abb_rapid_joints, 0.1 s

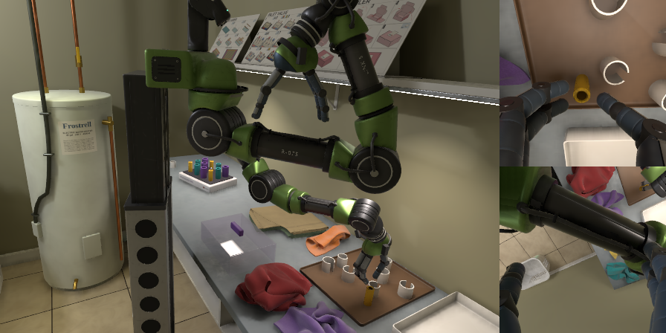R joints 29 79 128 20 115 -14, 233 -345 1479, 0 0 -100, 100 0 0, 126, tips 0 -75 146, 12 74 147, -12 74 147. L joints -47 43 56 -35 -79 -118, 574 -225 953, -1 0 -100, 97 24 -1, 30, tips 0 24 145, 12 -23 146, -12 -23 146. Torso joints 674. Base. Camera 37 -1031 1590, 15 94 -32, 99 -15 5
T_ROB_R: MoveAbsJ [28.7,79.2,128.4,20.0,114.6,-14.1], vmax, fine, tool0;
T_ROB_R: g_MoveTo 126.1;
T_ROB_R: Set_thumb [0.0,-74.8,145.6];
T_ROB_R: Set_index [11.5,73.6,146.7];
T_ROB_R: Set_middle [-11.5,73.6,146.7];
T_ROB_L: MoveAbsJ [-47.5,42.7,55.7,-35.0,-79.3,-117.7], vmax, fine, tool0;
T_ROB_L: g_MoveTo 30.1;
T_ROB_L: Set_thumb [0.0,24.2,145.3];
T_ROB_L: Set_index [11.5,-23.2,146.1];
T_ROB_L: Set_middle [-11.5,-22.8,146.4];
Set_torso [673.9];
Set_base [0.0,0.0,0.0];

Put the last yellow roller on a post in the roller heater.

T_ROB_R: MoveAbsJ [28.6,79.3,128.5,19.8,114.5,-14.1], vmax, fine, tool0;
T_ROB_L: MoveAbsJ [-47.7,45.0,51.2,-35.1,-76.6,-116.6], vmax, fine, tool0;
T_ROB_L: g_MoveTo 29.8;
T_ROB_L: Set_thumb [0.0,24.9,145.3];
T_ROB_L: Set_index [11.5,-22.6,146.1];
T_ROB_L: Set_middle [-11.5,-23.4,146.4];
